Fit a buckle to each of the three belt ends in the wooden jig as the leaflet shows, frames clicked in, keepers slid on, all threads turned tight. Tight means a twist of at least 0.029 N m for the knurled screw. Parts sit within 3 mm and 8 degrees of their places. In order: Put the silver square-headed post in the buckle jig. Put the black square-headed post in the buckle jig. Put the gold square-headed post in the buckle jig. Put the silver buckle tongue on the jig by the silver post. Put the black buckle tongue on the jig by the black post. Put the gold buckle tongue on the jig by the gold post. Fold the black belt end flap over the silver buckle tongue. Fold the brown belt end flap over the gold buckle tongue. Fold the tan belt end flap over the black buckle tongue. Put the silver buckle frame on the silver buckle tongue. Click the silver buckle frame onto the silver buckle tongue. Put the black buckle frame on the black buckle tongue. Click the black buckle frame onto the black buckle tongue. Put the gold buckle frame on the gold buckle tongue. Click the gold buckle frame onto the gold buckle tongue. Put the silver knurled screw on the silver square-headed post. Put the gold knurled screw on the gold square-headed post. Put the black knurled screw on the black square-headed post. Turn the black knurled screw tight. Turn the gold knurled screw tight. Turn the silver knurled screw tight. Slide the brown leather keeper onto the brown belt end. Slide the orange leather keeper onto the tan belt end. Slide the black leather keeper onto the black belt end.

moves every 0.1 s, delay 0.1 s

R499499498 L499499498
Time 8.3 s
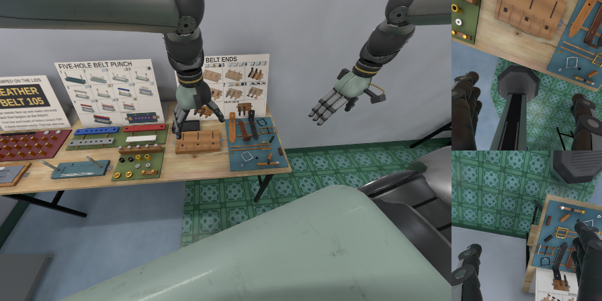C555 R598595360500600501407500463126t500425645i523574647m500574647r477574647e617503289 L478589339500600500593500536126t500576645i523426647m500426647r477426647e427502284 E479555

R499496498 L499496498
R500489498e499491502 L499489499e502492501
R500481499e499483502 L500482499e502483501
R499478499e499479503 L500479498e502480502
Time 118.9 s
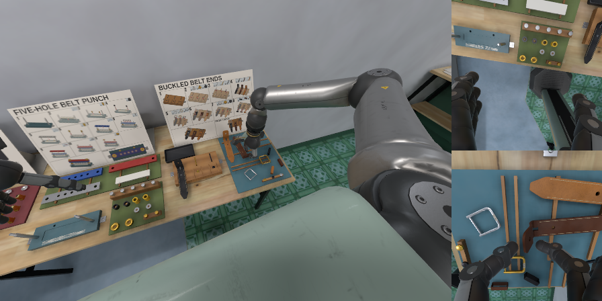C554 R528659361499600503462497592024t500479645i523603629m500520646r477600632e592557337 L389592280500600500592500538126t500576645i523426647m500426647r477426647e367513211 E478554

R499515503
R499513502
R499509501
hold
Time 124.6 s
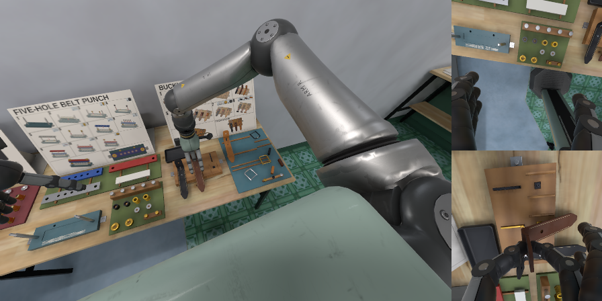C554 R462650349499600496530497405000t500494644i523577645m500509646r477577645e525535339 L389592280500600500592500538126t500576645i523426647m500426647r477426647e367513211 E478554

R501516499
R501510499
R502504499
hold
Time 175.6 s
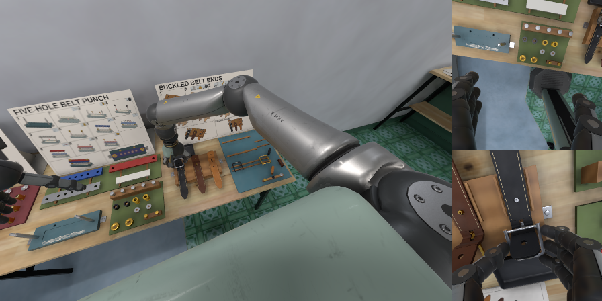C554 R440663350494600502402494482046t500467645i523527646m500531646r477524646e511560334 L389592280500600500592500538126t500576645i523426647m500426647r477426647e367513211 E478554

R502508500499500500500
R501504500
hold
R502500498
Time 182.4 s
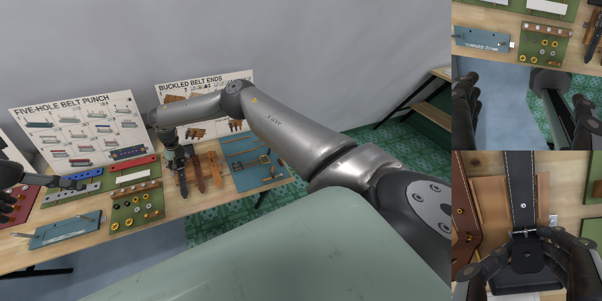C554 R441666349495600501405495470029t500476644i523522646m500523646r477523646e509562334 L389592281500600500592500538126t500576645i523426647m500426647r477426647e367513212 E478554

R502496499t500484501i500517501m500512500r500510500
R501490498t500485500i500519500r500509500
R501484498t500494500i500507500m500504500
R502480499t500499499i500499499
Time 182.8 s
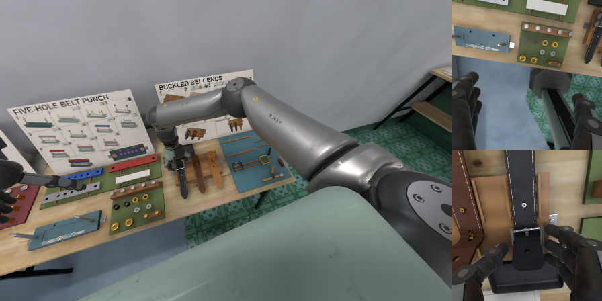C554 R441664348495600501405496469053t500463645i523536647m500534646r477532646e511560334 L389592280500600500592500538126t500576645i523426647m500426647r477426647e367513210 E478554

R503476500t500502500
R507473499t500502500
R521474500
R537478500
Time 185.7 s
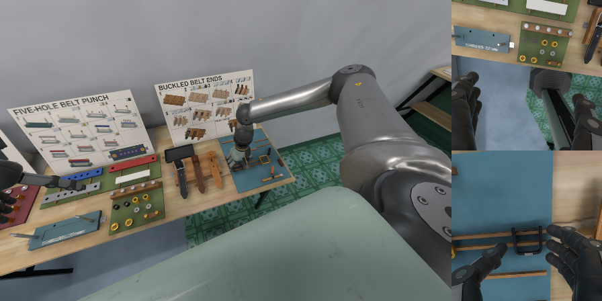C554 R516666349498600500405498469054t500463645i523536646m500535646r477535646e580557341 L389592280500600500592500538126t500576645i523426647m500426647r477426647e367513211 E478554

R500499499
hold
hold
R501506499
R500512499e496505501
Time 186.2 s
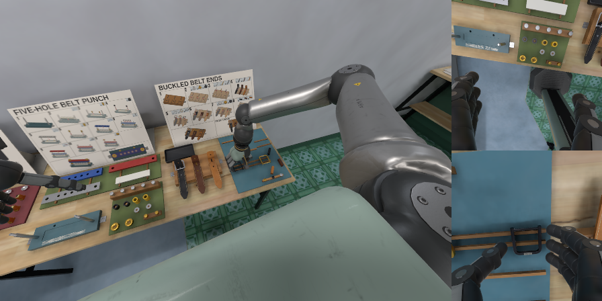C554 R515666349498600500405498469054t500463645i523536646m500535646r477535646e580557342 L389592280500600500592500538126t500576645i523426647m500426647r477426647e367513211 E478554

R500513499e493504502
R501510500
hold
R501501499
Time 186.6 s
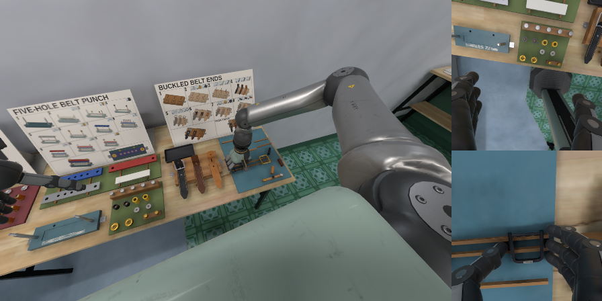C554 R515671349498600500405498470054t500463645i523536646m500535646r477535646e578558342 L389592280500600500592500538126t500576645i523426647m500426647r477426647e367513210 E478554

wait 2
Rt500502500i500499500m500499500r500499500
Rt500505500i500495500m500495500r500495500
hold
R500499499499500501500t500505500i500495500m500495500
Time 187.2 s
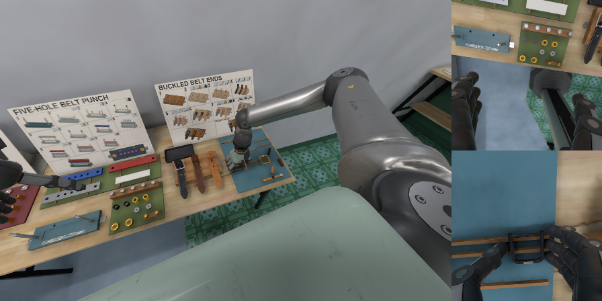C554 R515672349498600500405498469052t500464645i523535646m500534646r477534646e578559342 L389592280500600500592500538126t500576645i523426647m500426647r477426647e367513211 E478554

Rt500505500i500495500m500495500r500496500
R501499499500500500500t500500499i500495500m500501500r500501500
Rt500502499i500500501m500499500r500500501
Rt500506499i500499500m500498500r500499500
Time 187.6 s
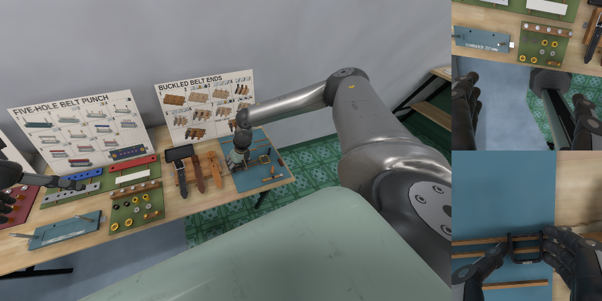C554 R515671349498600499405497469047t500466645i523530647m500531647r477530646e578559342 L389592280500600500592500538126t500576645i523426647m500426647r477426647e367513211 E478554

Rt500510498i500498499m500496499r500496499
Rt500510498i500496499m500495499
Ri500495499r500495499
R500498499m500495499
R500496499
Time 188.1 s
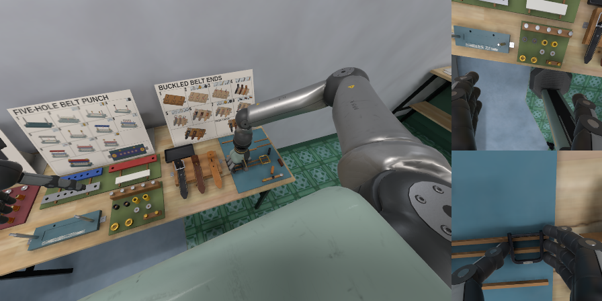C554 R515672349498600499405498469045t500468645i523531647m500531647r477530646e578559342 L389592280500600500592500538126t500576645i523426647m500426647r477426647e367513211 E478554

R501493499
R501489499
R501480500
R499471501
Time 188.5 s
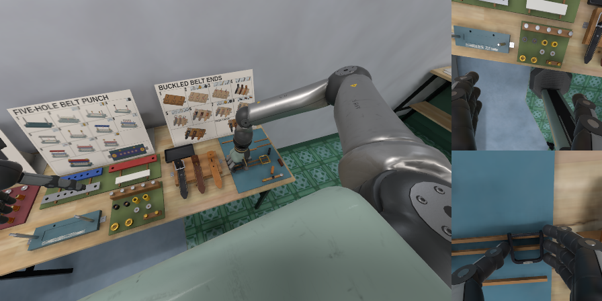C554 R515669349498600499405498469045t500468645i523531647m500531647r477530646e579557342 L389592280500600500592500538126t500576645i523426647m500426647r477426647e367513211 E478554

R492463502
R483460505
R470468509e472483507
R459480513e460487510
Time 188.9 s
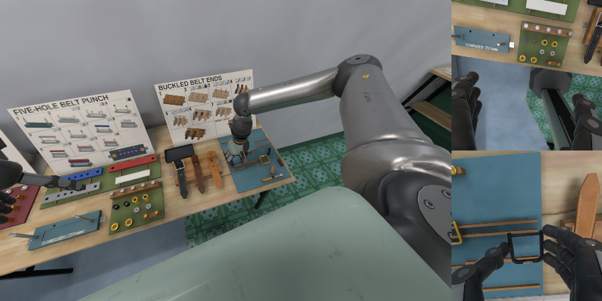C554 R511654350497600500405497469045t500468645i523530647m500531647r477530646e578550342 L389591280500600500592500538126t500576645i523426647m500426647r477426647e366513211 E478554

R454490515
R453497515
R459502513501500500500
R464502511
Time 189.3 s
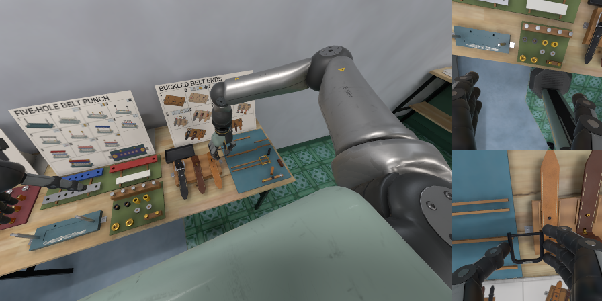C554 R493650356498600499405498469045t500468645i523530647m500531647r477530646e560548345 L389593280500600500592500538126t500576645i523426647m500426647r477426647e367513211 E478554

R475506508
R486509504
R494506502
hold
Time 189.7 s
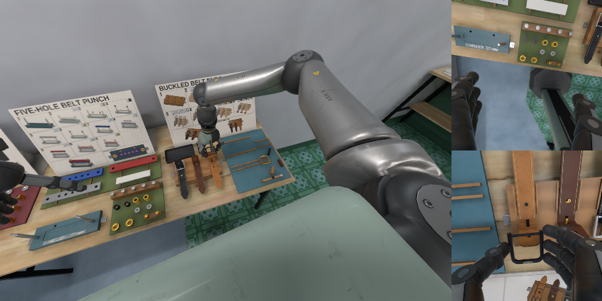C554 R481653360498600500405498469045t500468645i523530647m500531647r477530646e548551346 L389593280500600500592500538126t500576645i523426647m500426647r477426647e367513211 E478554

hold
hold
hold
hold
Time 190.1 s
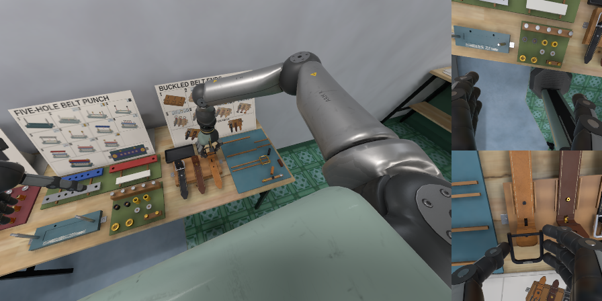C554 R480653360498600500405498469045t500468645i523530647m500531647r477530646e547551345 L389593280500600500592500538126t500576645i523426647m500426647r477426647e367513211 E478554

R502499499
hold
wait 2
R501506500500500501500
R501514501499500502500
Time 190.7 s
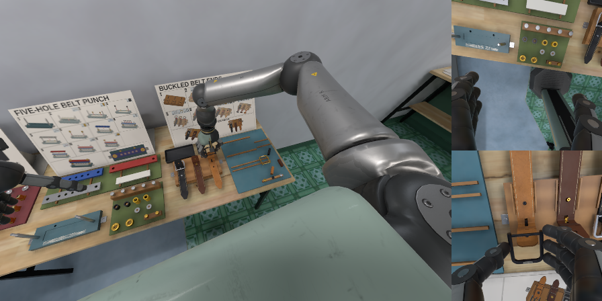C554 R480653360498600500405498469045t500468645i523530647m500531647r477530646e547551345 L389593280500600500592500538126t500576645i523426647m500426647r477426647e367513211 E478554

R501520500
R501521500498500501500
R500520500
R501517499499500500500
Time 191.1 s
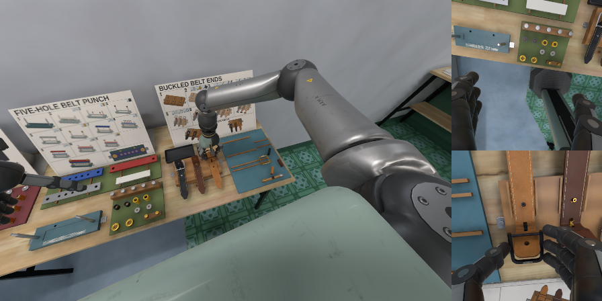C554 R480661361496600498405495469045t500468645i523530647m500531647r477530646e547557345 L389593280500600500592500538126t500576645i523426647m500426647r477426647e367513210 E478554

R501513498499500499500
R501509499
Re495502500
R501501500
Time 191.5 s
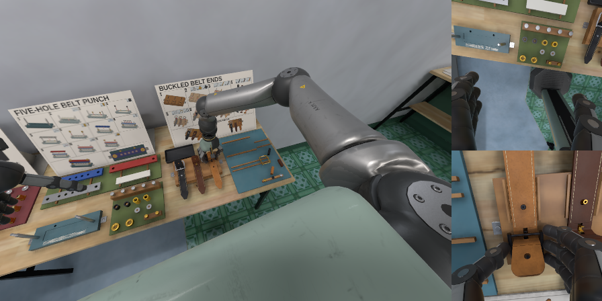C554 R480667361497600496405496469045t500468645i523530647m500531647r477530646e544560345 L389593280500600500592500538126t500576645i523426647m500426647r477426647e367513210 E478554

hold
hold
Rt500506499i500496499m500496499r500497500
Rt500502500i500499500m500499500r500499500
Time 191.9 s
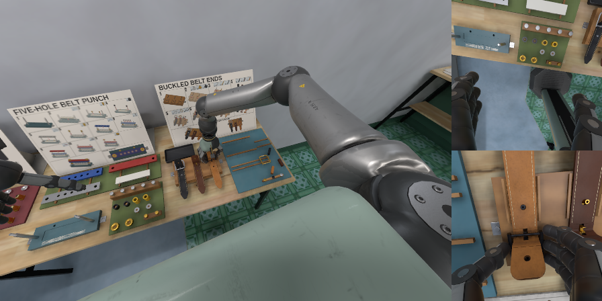C554 R480667361497600496405496469045t500468645i523530647m500531647r477530646e544559345 L389592280500600500592500538126t500576645i523426647m500426647r477426647e367513210 E478554

Rt500499500i500501500m500501500r500501500
hold
Rt500499500i500501500m500501500r500501500
Rt500499500i500501500m500501500r500501500
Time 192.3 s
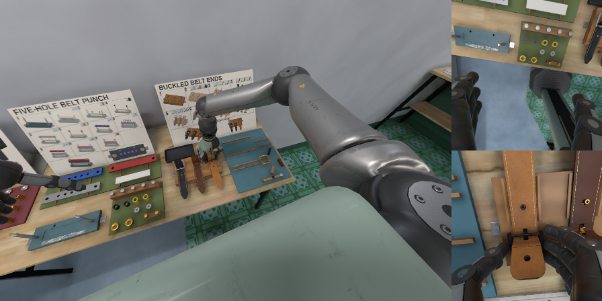C554 R480667361497600496405496469048t500466645i523532647m500532647r477531647e544559345 L389592280500600500592500538126t500576645i523426647m500426647r477426647e367513210 E478554

Rt500498500i500502500m500502500r500502500
Ri500502500m500502500
Ri500502500m500502500r500502500
hold
hold
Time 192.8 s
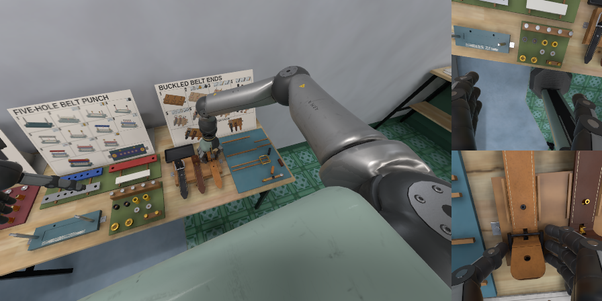C554 R480667361497600496405496469052t500464645i523534647m500534647r477534646e544559345 L389592280500600500592500538126t500576645i523426647m500426647r477426647e367513210 E478554

Rr500501500
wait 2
R502498499502500501500
R502496498505500503500
R502493498
R502491499
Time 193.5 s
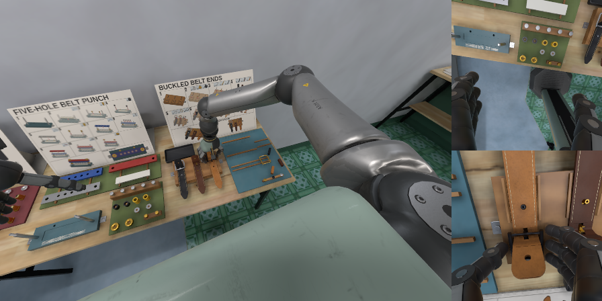C554 R480666361494600501405495469052t500464645i523534647m500534647r477534646e547559345 L389592280500600500592500538126t500576645i523426647m500426647r477426647e367513210 E478554

hold
hold
hold
R501499499
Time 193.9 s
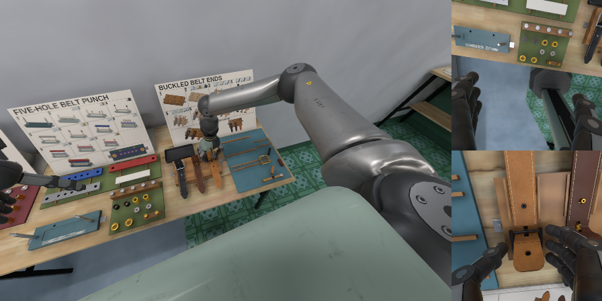C554 R480664361494600501405495469052t500464645i523534647m500534647r477534646e548558345 L389592280500600500592500538126t500576645i523426647m500426647r477426647e367513210 E478554

Rt500502500i500498500m500498500r500498500
Rt500505500i500495500m500495500r500495500
Rt500509500i500491500m500491500r500491500
Rt500510500i500495500m500495500r500495500
Rt500505500i500495500m500495500r500495500
Rt500505500i500496500m500495500r500495500
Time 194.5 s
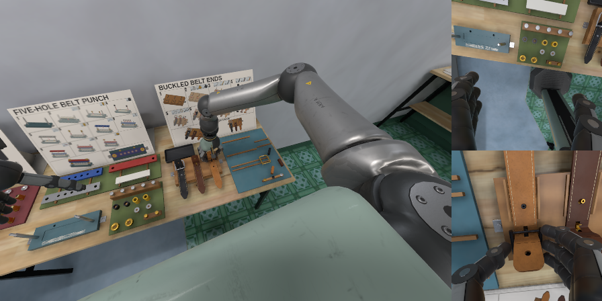C554 R480664361494600501405495469039t500471645i523527647m500528647r477528647e548558345 L389592280500600500592500538126t500576645i523426647m500426647r477426647e367513210 E478554

Ri500497500m500497500r500498500
Rt500501500i500499500m500499500
Rt500501500i500499500m500499500r500499500
Rt500504499i500498500m500498500r500497500
Rt500501500i500499500m500499500r500499500
R501500500i500499500r500499500
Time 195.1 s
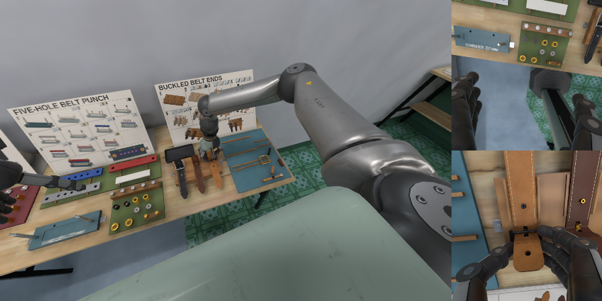C554 R480664361494600501405495469029t500476645i523523647m500523647r477523647e548558345 L389592280500600500592500538126t500576645i523426647m500426647r477426647e367513210 E478554

hold
R501500499
Rt500499500
hold
hold
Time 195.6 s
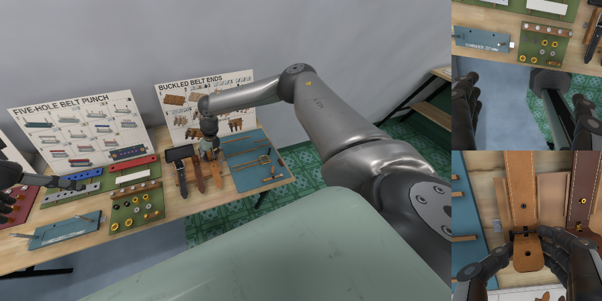C554 R480664361494600501405495469029t500476645i523523647m500523647r477523647e547558345 L389592280500600500592500538126t500576645i523426647m500426647r477426647e367513210 E478554

R501501499
R501504499
R501506500
R501507500
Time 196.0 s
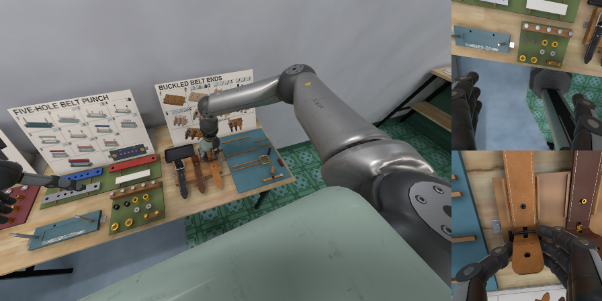C554 R480665361494600501405495469030t500475645i523523646m500523647r477523647e547558345 L389592280500600500592500538126t500576645i523426647m500426647r477426647e367513211 E478554

R501508500
R502508500
Ri500501501
R502508500t500503500i500499501m500498500r500498500
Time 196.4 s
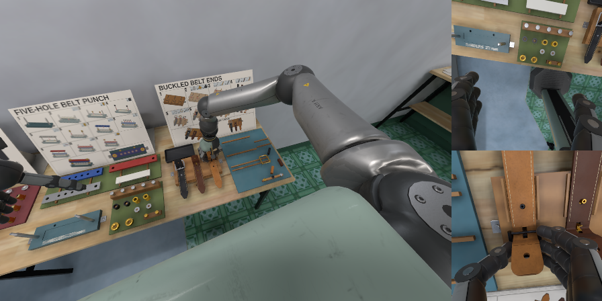C554 R479665361494600501405495469030t500475644i523522646m500523646r477523647e546559346 L389592281500600500592500538126t500576645i523426647m500426647r477426647e367513211 E478554

Rt500507498i500498500m500497499r500496499
Rt500508498i500497500m500496499r500496499
hold
hold
R502504499501500500500t500505499i500498500m500499500r500501500
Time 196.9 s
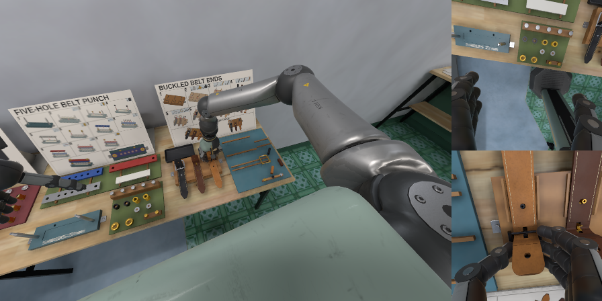C554 R479666362494600500405495469026t500476644i523523646m500520646r477519646e546559346 L389592281500600500592500538126t500576645i523426647m500426647r477426647e367513212 E478554

R502500499t500498501i500503501m500506501r500507501
R501496499t500489501i500509501m500513501r500513501
R501490499t500486502i500512501m500515501r500514501
R501484499
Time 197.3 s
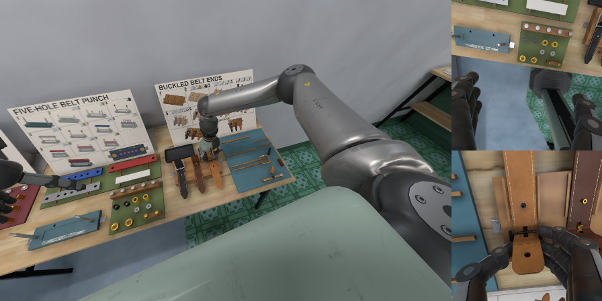C554 R480665361495600501405495469031t500475644i523525646m500524646r477524646e547558345 L389592280500600500592500538126t500576645i523426647m500426647r477426647e367513211 E478554

R502480499t500493500r500506500
R504474499
R509471500
R526474500t500499500
